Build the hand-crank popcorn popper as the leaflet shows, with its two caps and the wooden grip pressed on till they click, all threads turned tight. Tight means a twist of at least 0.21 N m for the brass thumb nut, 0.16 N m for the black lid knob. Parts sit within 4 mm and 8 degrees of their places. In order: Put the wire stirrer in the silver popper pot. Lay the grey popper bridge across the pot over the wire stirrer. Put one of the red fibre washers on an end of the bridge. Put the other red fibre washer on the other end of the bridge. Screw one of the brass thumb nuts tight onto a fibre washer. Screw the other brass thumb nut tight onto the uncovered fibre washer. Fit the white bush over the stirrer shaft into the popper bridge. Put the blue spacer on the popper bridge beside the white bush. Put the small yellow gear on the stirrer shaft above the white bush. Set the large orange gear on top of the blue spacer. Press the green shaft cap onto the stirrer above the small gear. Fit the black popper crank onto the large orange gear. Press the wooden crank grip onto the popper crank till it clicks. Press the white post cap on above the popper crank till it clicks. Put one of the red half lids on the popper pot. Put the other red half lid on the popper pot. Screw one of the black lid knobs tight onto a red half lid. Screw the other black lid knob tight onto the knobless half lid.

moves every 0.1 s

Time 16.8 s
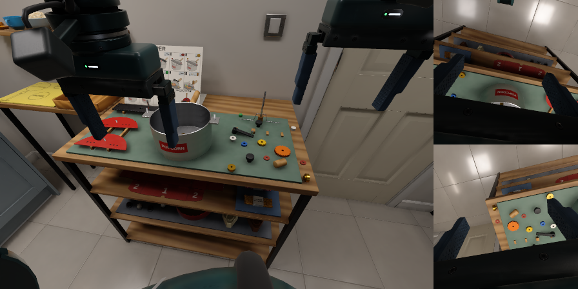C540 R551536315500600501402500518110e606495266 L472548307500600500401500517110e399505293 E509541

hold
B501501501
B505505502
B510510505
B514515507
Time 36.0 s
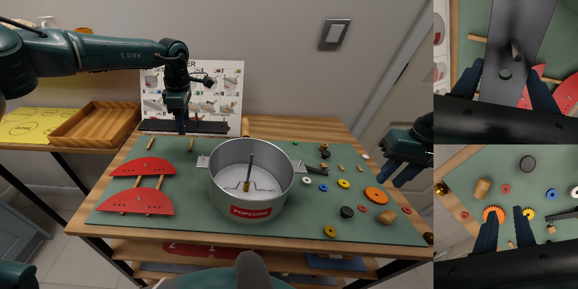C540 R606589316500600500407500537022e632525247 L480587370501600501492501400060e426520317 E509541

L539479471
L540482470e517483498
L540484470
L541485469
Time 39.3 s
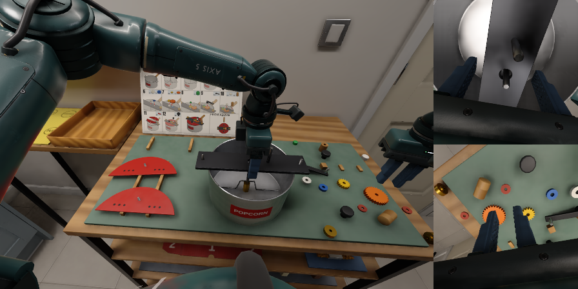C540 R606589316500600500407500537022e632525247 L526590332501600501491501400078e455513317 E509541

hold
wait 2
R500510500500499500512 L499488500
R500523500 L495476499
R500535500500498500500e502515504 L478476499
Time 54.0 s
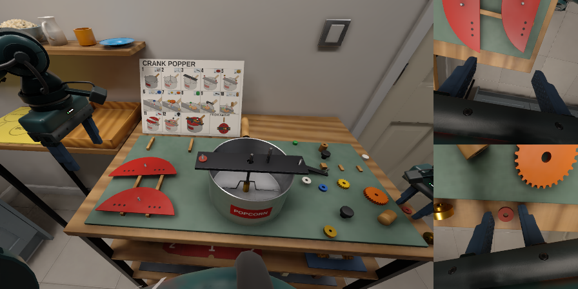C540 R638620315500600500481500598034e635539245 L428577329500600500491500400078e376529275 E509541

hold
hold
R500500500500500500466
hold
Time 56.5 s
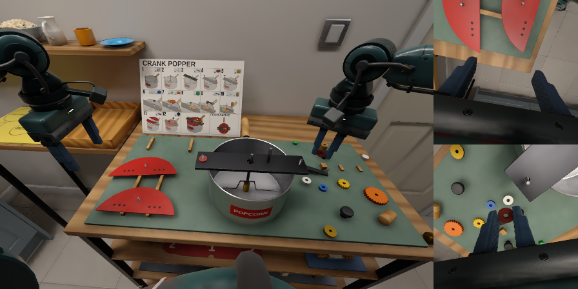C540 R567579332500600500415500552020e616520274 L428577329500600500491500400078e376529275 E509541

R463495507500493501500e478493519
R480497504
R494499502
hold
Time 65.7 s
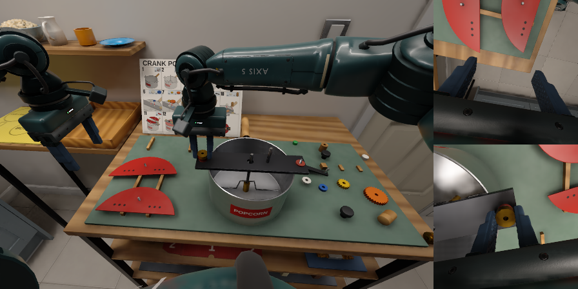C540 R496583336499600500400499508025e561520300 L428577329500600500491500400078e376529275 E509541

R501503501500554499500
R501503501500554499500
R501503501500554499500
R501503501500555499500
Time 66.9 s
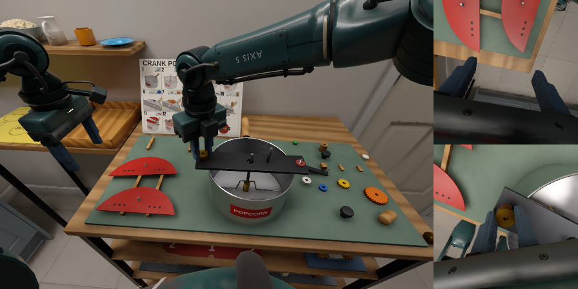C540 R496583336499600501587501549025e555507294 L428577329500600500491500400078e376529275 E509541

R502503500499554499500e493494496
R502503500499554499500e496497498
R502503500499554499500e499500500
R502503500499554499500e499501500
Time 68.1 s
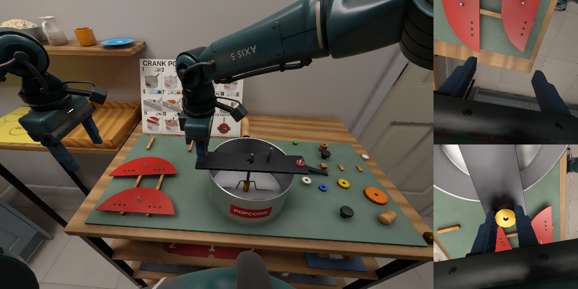C540 R496583336499600500490500401025e551503292 L428577329500600500491500400078e376529275 E509541

hold
hold
R501503501500500500511
hold
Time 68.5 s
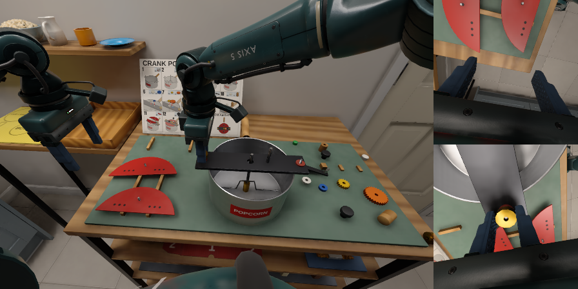C540 R496583336499600501487500401032e550502291 L428577329500600500491500400078e376529275 E509541

hold
R500500500
R500499499500496500500
R500500500500477500500
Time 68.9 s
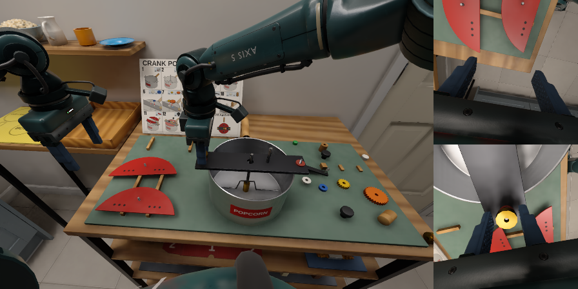C540 R496583336499600500490500401036e551503292 L428577329500600500491500400078e376529275 E509541

R500500500500457500500
R500500500500447500500
R500500500500445500500
R500500500500445500500
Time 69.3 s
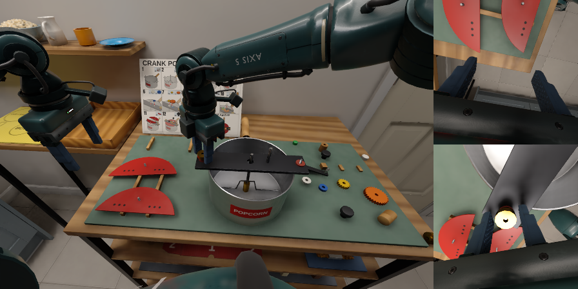C540 R496583336500600500568500426036e555507295 L428577329500600500491500400078e376529275 E509541

R500500500500446500500
R500500500500446500500
R500500500500445501500
R500500500500445501500
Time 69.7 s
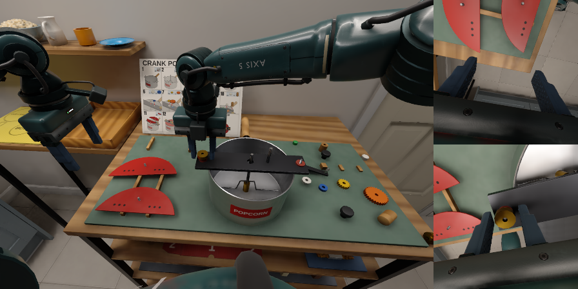C540 R496583336500600500600500500036e558513297 L428577329500600500491500400078e376529275 E509541

R500500499500445500500
R500500500501445500500
R500500500501445501500
R500500500500446501500e504506502
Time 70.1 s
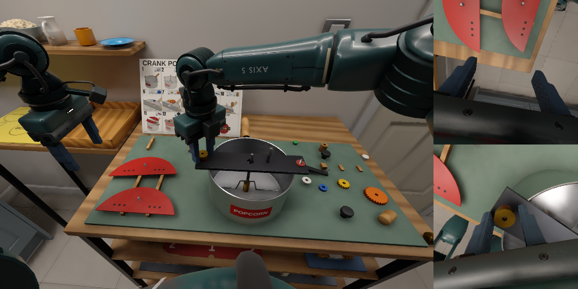C540 R496583336499600500567500574036e560518299 L428577329500600500491500400078e376529275 E509541

R500500500500445500500
R499499500500445500500
R500500500500445500500
R500500500500446500500
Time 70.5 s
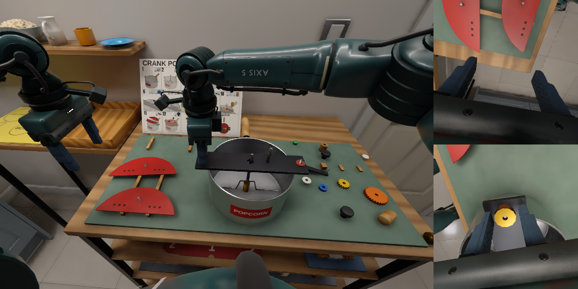C540 R496583336500600500500500600036e561521300 L428577329500600500491500400078e376529275 E509541

R500500500500445500500
R500500500500445501500
R500500500500445501500
R500500500500445500500
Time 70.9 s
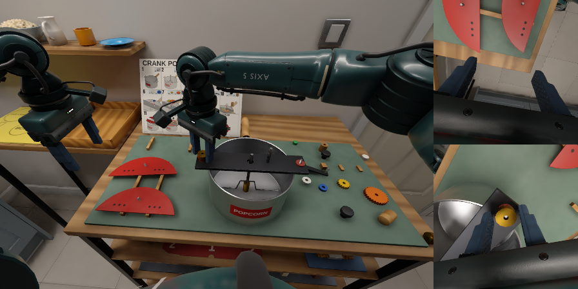C540 R496583336499600500426500567036e562525301 L428577329500600500491500400078e376529275 E509541

R500500500501446500500e500503501
R499500499501445500500
R500499500500445500500
R500500500500445500500
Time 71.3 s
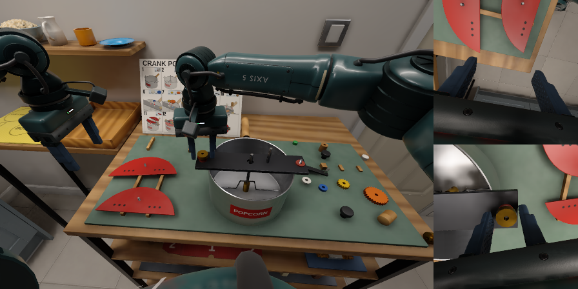C540 R496583336500600500402500480036e563527302 L428577329500600500491500400078e376529275 E509541

R500500500500449500500
R500500500500468500500
hold
hold
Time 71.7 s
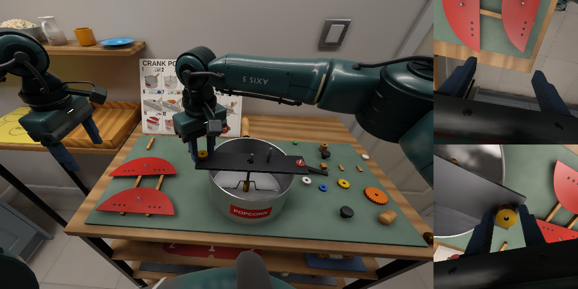C540 R496583336500600500417500444036e563529302 L428577329500600500491500400078e376529275 E509541

R500500500500500500464
hold
hold
hold
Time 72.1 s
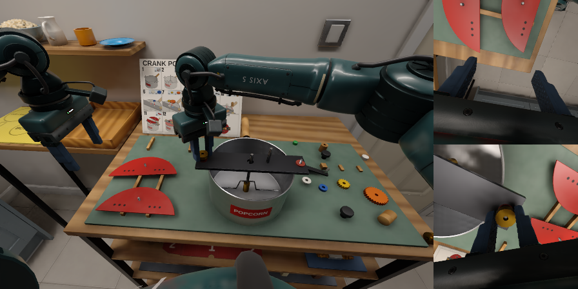C540 R496583336500600500417500444025e563529302 L428577329500600500491500400078e376529275 E509541

R501500500500504500500
R501500500500524500500
R501500500500544500500
R501500500500553500500
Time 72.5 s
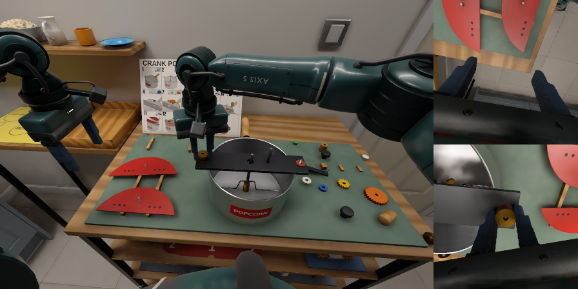C540 R496583336500600500401500485025e563528302 L428577329500600500491500400078e376529275 E509541

R501500500499555500500e499491498
R501500500499556500500
R501500500499556499500
R501500500500555499500
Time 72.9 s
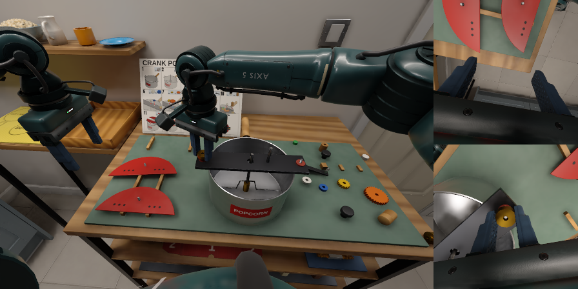C540 R496583336499600500423499564025e562525301 L428576329500600500491500400078e376529275 E509541

R501500500500555499500
R501500500499555499500
R501500500499556499500
R501500500499555499500
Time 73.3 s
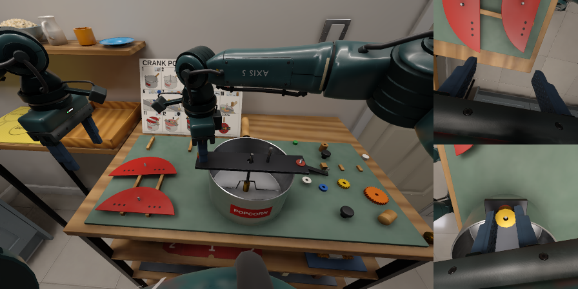C540 R496583336499600500496500600025e562522301 L428576329500600500491500400078e376529275 E509541

R501500500499555499500e497489497
R501500500499555499500
R501500500499555499500
R501500500499555499500
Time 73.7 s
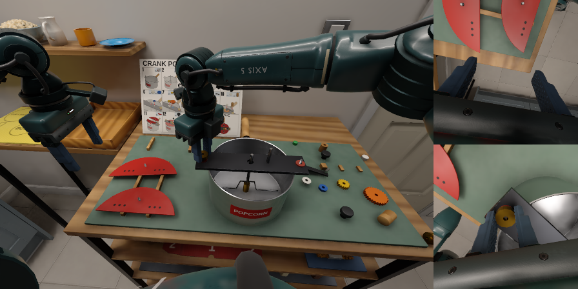C540 R496583336500600500571500570025e560518299 L428577329500600500491500400078e376529275 E509541

R501500500500555500500
R501500500500555500500
R501500500499555499500e495488494
R501500500499555499500
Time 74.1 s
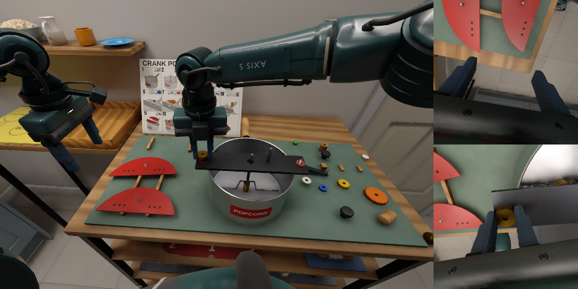C540 R496583336499600500600501494025e559513298 L428577329500600500491500400078e376529275 E509541

R501500500499555500500
R501501500500555500500
R501501500500554499500
R501501500499554499500
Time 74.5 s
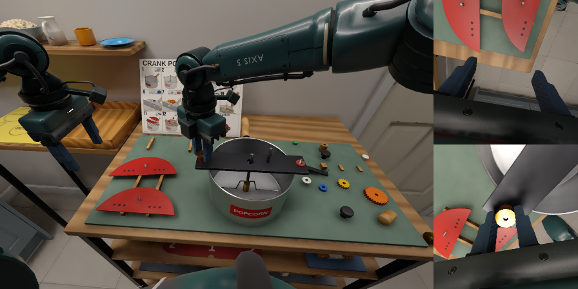C540 R496583336499600501563501422025e556509296 L428577329500600500491500400078e376529275 E509541

R502501500499555499500
R502501500499555499500e489487492
R502501501499551499500
R502501501500532499500
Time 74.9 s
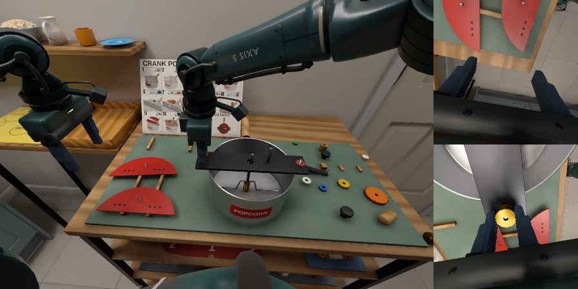C540 R496583336499600500497500400025e552504293 L428577329500600500491500400078e376529275 E509541

R502501501500511499500
hold
hold
R502501501500500499511
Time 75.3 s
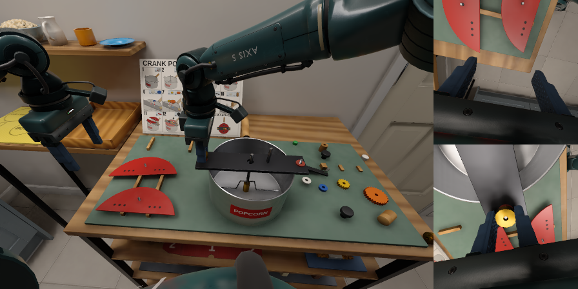C540 R496583336499600500487500401025e551503292 L428577329500600500491500400078e376529275 E509541

hold
R501500500
hold
R499500500500487500500
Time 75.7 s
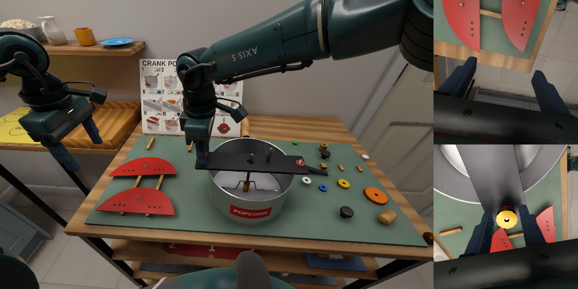C540 R496583336500600500489500401036e551503292 L428577329500600500491500400078e376529275 E509541

R499500500500465500500
R500500500500450500500
R500500500500445500500
R500500500500445500500
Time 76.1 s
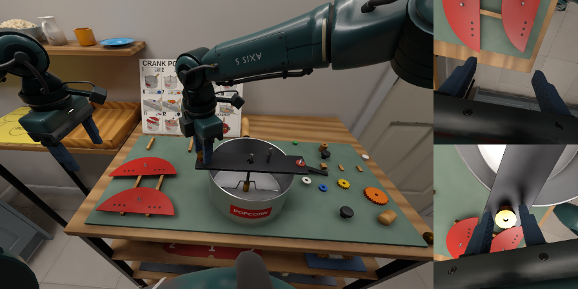C540 R496583336500600500559500420036e555507295 L428577329500600500491500400078e376529275 E509541

R500500500500446500500
R500500499500445500500
R500500500500445501500
R500500500500445501500
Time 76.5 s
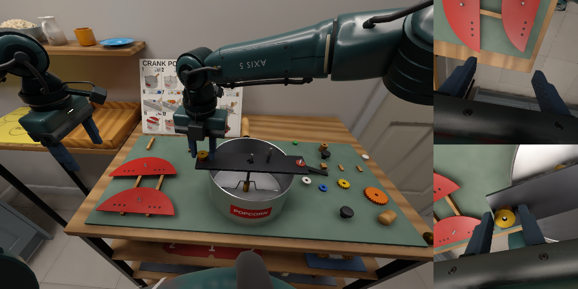C540 R496583336499600500599501490036e558513297 L428577329500600500491500400078e376529275 E509541

R500500500500445500500
R499500500500445500500
R499500500500446500500e502507502
R500501500500446500500
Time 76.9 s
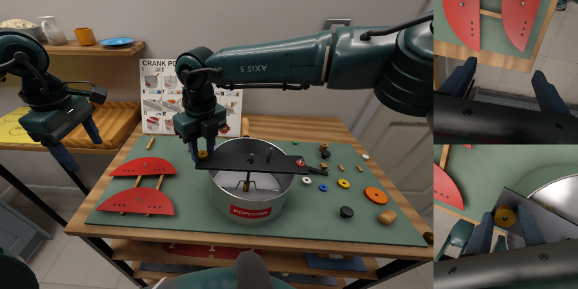C540 R496583336500600500574500567036e560517299 L428577329500600500491500400078e376529275 E509541

R500500500500445500500
R500500500500445501500
R500500500500445501500
R500500499500445501500
